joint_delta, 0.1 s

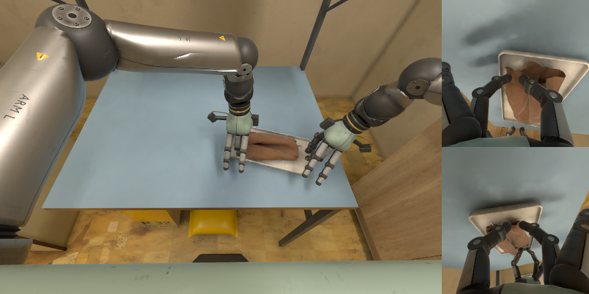R joints 111 68 -123 113 -58 17 -26, 466 -285 49, 2 39 -92, -95 30 11, 12, tips 0 -16 145, 23 102 129, 0 14 147, -23 101 131. L joints 100 -1 -112 77 -67 24 -27, 505 -74 33, -16 -10 -98, 95 -29 -13, 11, tips 0 15 145, 23 -103 129, 0 -14 147, -23 -103 129. Torso joints 679. Base. Camera 127 -3 575, 57 0 -82, -1 -100 0

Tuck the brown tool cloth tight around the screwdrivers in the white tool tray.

R500500500500500500500501t500500499i500499500m500500500r500502498 L500497498494501498498512t500507500i500500500m500494500r500500500 B500500500
